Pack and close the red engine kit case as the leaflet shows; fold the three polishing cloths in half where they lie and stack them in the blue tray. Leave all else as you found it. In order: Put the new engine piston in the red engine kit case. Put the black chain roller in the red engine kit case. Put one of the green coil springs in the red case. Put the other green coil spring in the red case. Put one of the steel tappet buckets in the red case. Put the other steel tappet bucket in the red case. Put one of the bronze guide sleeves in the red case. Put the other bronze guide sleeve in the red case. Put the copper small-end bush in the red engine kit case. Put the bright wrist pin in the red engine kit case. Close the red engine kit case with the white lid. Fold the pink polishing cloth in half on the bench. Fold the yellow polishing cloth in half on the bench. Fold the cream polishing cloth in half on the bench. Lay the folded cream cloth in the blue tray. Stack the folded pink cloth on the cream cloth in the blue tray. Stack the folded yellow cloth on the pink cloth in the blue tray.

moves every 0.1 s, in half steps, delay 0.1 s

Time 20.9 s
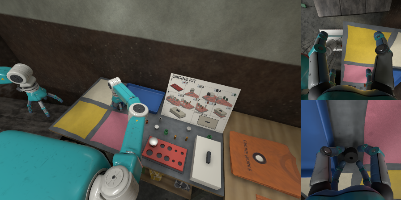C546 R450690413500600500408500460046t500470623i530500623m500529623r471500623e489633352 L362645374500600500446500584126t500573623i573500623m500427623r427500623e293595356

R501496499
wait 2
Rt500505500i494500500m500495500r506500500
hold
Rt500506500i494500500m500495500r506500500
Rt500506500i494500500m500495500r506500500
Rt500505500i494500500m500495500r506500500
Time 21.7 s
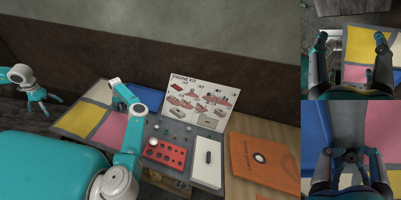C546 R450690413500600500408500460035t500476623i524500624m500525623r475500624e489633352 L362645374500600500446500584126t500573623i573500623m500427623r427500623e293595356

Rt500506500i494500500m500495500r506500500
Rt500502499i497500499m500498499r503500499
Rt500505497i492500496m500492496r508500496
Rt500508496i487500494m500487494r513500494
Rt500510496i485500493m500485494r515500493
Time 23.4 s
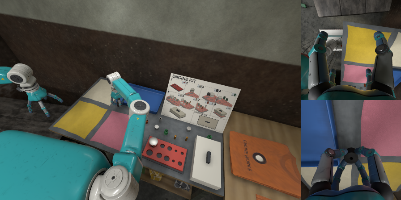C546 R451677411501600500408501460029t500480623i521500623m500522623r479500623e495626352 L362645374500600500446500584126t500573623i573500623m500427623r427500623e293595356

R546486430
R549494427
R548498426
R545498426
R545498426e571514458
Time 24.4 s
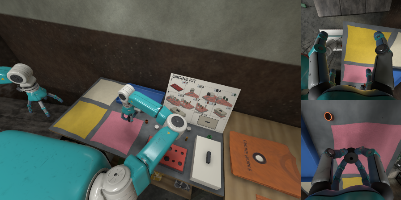C546 R476674373500600501408500460029t500480623i521500623m500522623r479500623e536630329 L362645374500600500446500584126t500573623i573500623m500427623r427500623e293595356

R546498427
R546498427
R546498427
R548498426
R548498426
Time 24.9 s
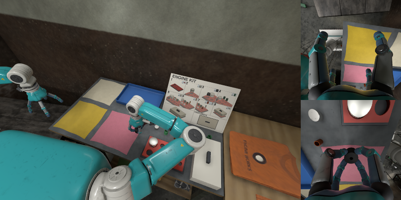C546 R489674353500600501408500460029t500480623i521500623m500522623r479500623e550628311 L362645374500600500446500584126t500573623i573500623m500427623r427500623e293595356

R548498426
R546498427
R545498431
R533506445
R524516462
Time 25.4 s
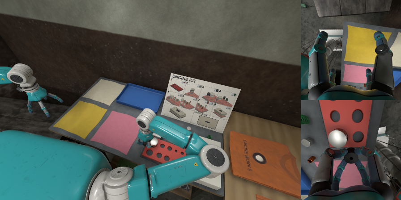C546 R501675334500600500408500460029t500480623i521500623m500522623r479500623e558619287 L362645374500600500446500584126t500573623i573500623m500427623r427500623e293595356

R519522473499498499500e506518463 Le499500499
R512528483e503538480
R504534493e503538492
R500526500e501522499
R499516499 Le500502500
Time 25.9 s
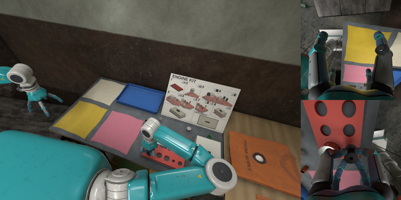C546 R504682329500600500409500460029t500480623i521500623m500522623r479500623e559625282 L362645374500600500446500584126t500573623i573500623m500427623r427500623e293594356

R499506499
hold
hold
hold
R500498500
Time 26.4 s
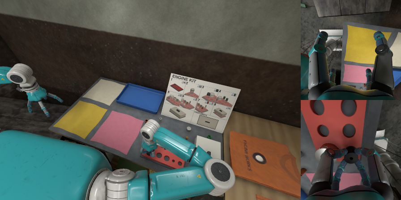C546 R504684329500600500409500460029t500480623i521500623m500522623r479500623e559626282 L362645374500600500446500584126t500573623i573500623m500427623r427500623e293595356

R501498501
hold
hold
R499500499
R500502500
R501504499
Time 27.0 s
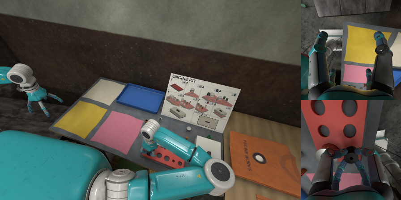C546 R504684330500600500409500460029t500480623i521500623m500522623r479500623e559626282 L362645374500600500446500584126t500573623i573500623m500427623r427500623e293595356

R500506497
R499506499
R500508500
R500510500
R500510500i486501494r512501495
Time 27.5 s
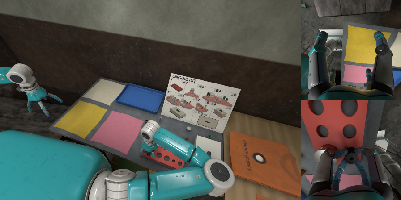C546 R504686330500600500409500460028t500481622i522500623m500523623r480500622e559627282 L362645373500600500446500584126t500573623i573500623m500427623r427500623e293595356

hold
R501508501
hold
R501506501500502500500
Rt500508497i485501493m501485493r513501495
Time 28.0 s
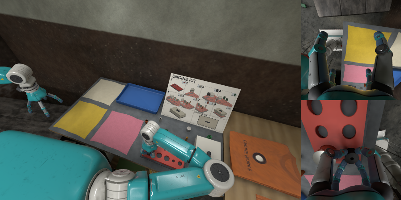C546 R504687330500600500408500460029t500480622i521500623m500523623r479500623e559628282 L362645374500600500446500584126t500573623i573500623m500427623r427500623e293595356

Ri485501493m501485493r513501495
R499498499t500506498i489501496m501489496r510501497
Rt500503499i496500499m500497499r504500499
Rt500500499i501500500m500501500r500500499
Rt500498499i502500500m500503500r498500499
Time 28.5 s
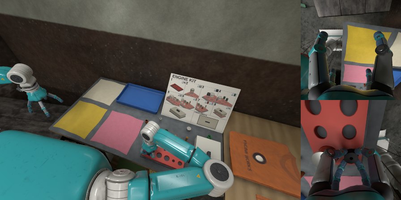C546 R504687330500600500408500460030t500479623i522500623m500523623r478500623e559628282 L362645374500600500446500584126t500573623i573500623m500427623r427500623e293595356

Rt500497499i503500499m500503500r497500499
Rt500496500i504500500m500504500r496500500
Rt500493501i506500500m500505500r494500500
hold
hold
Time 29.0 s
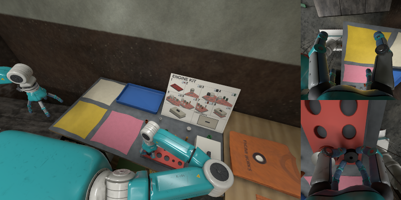C546 R504687330500600500408500460041t500473623i527500623m500528623r473500623e559628282 L362645374500600500446500584126t500573623i573500623m500427623r427500623e293595356

hold
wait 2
R500494500
R500490500
R499480499
R500472497
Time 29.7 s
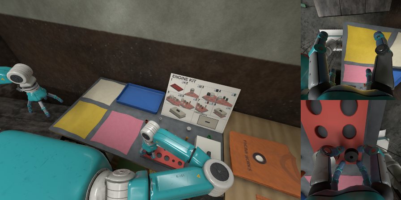C546 R504686330500600500408500460045t500471623i529500623m500530623r471500623e559627282 L362645374500600500446500584126t500573623i573500623m500427623r427500623e293595356

R501460499
R506452506
R519460526
R536476546
R549488559
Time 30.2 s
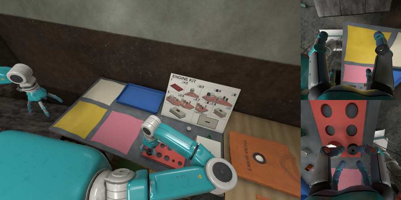C546 R507677334501600500408501460045t500471623i529500623m500530623r471500623e559622283 L362645374500600500446500584126t500573623i573500623m500427623r427500623e293595356

R550494563
R552496564
R553498566501500501500
R550498563
R546498556
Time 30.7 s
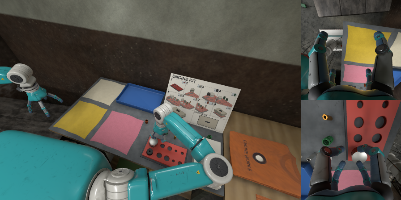C546 R521676351500600500408500460045t500471623i529500623m500530623r471500623e558626289 L362645374500600500446500584126t500573623i573500623m500427623r427500623e293595356

R539500546
R531504537
R521508524
R511512514
R506510506
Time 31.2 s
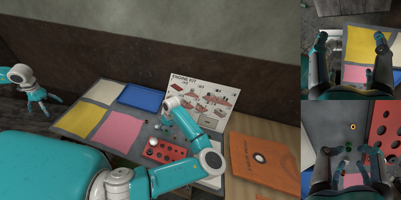C546 R530678362500600500408500460045t500471623i529500623m500530623r471500623e557629294 L362645374500600500446500584126t500573623i573500623m500427623r427500623e293595356

R501506501
hold
hold
hold
R501500499t500502499i497500499m500497499r502500500
R501502499t500506498i491500497m500492497r507500498
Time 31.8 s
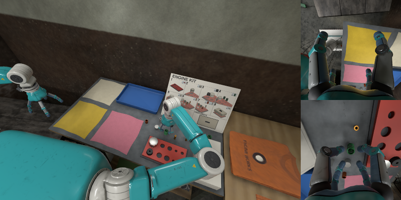C546 R530680362500600500408500460045t500471623i529500623m500529623r471500623e557630294 L362645374500600500446500584126t500573623i573500623m500427623r427500623e293595356

R499506499t500501500i498500500m500498500r501500500
R499510499t500504499i494500499m500495499r505500499
R499516499t500499501i501500501m500501501r500500501
R501522499t500504499i494500498m500495499r506500499
R501524499t500498501i503500501m500502501r498500501
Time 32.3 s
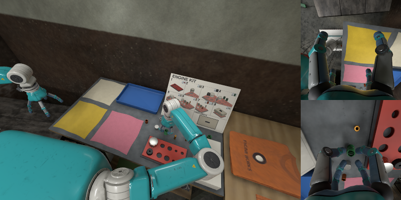C546 R530684362500600500408500460036t500475622i523500622m500524622r476500622e556632294 L362645374500600500446500584126t500573623i573500623m500427623r427500623e293595356

R501522499
R500516500
R499510499
R499506499
hold
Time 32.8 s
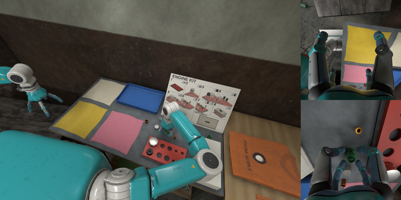C546 R530688362500600500408500460040t500473623i526500623m500526623r474500623e556634294 L362645374500600500446500584126t500573623i573500623m500427623r427500623e293595356

R500500500
hold
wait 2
Rt500505500i495500500m500496500r504500500
hold
Rt500505500i495500500m500496500r505500500
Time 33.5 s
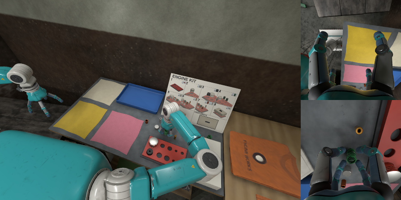C546 R530689363500600500408500460034t500477623i523500623m500524623r476500623e556634294 L362645374500600500446500584126t500573623i573500623m500427623r427500623e293595356

Rt500505500i495500500m500496500r505500500
Rt500505500i495500500m500496500r505500500
Rt500505500i495500500m500496500r505500500
Rt500505500i495500500m500496500r505500500
Rt500505500i495500500m500496500r505500500
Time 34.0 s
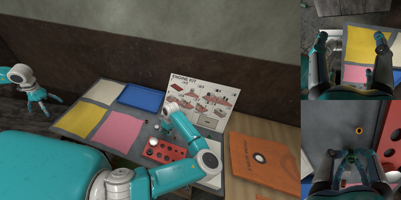C546 R530689363500600500408500460022t500483623i517500623m500519623r482500623e556634294 L362645374500600500446500584126t500573623i573500623m500427623r427500623e293595356

Rt500501500i499500500m500495500r503500500
Rt500502499i496500498m500497499r504500499
R500498497t500506497i490500495m500492496r508500496
Rt500510495i485500493m500488494r513500493
Rt500510495i486500493m500487494r514500493
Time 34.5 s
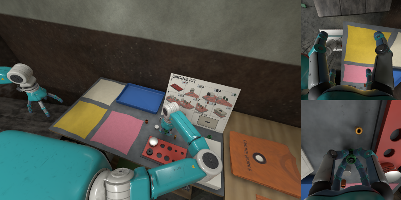C546 R530689362500600500408500460019t500485623i516500623m500517623r484500623e556634294 L362645374500600500446500584126t500573623i573500623m500427623r427500623e293595356

Rm500488494r513500493
hold
hold
R500494500
R500490500
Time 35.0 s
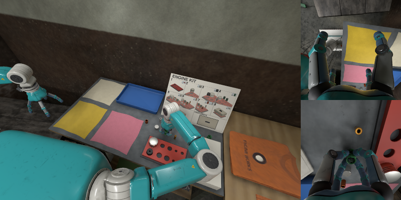C546 R530689362500600500408500460018t500485623i516500623m500517623r484500623e556634294 L362645374500600500446500584126t500573623i573500623m500427623r427500623e293595356

R499482499
R499474499
R500464497e501480501
R500456494e503476497
R493456479e506472486
